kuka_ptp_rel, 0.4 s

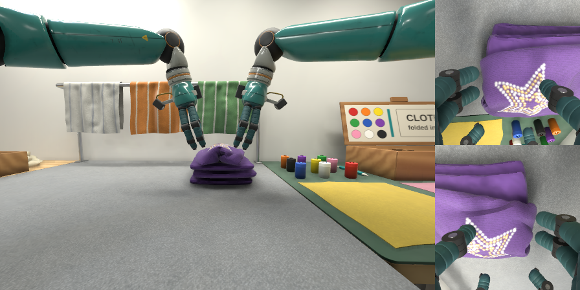R joints 116 54 -64 86 95 -83 -121, 603 -61 906, 13 27 -95, -99 3 -13, 62, tips 0 -42 146, 12 37 146, -12 37 147. L joints 114 51 -60 84 -88 85 58, 606 50 907, 14 -28 -95, 99 0 14, 63, tips 0 43 146, 12 -37 147, -12 -37 146. Torso joints 342. Base. Head 0 5. Camera 181 0 928, 100 0 -9, 0 -100 0

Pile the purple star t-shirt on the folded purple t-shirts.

R: PTP_REL {A1 0.35, A2 1.41, A3 -0.20, A4 5.86, A5 -2.29, A6 0.28, A7 4.04}
R: GRIP(62.1)
R: SET_thumb({thumb_x 0.0, thumb_y 1.5, thumb_z 0.5})
R: SET_index({index_x 0.0, index_y -0.1, index_z 0.0})
R: SET_middle({middle_x 0.0, middle_y -0.1, middle_z 0.1})
L: PTP_REL {A1 0.24, A2 1.32, A3 -0.09, A4 5.48, A5 -1.52, A6 -0.24, A7 3.66}
L: GRIP(61.8)
L: SET_thumb({thumb_x 0.0, thumb_y -1.8, thumb_z 0.0})
L: SET_index({index_x 0.0, index_y -0.1, index_z 0.1})
L: SET_middle({middle_x 0.0, middle_y -0.7, middle_z 0.0})
